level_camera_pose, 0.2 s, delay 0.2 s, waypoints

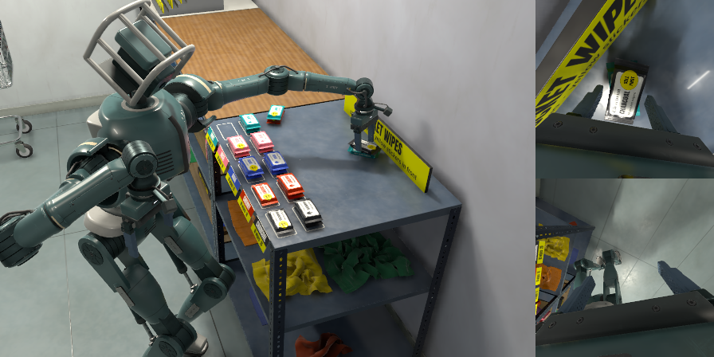R -256 815 911, -1 100 0, -50 0 -87, 110. L 356 1022 1646, 11 99 -9, -64 0 -77, 73. Base. Camera 1065, 0 58 81, 100 -1 0
R436704478499600500450500413110 L589756662511599491436500423073 B500500500

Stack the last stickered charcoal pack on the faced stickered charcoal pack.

hold
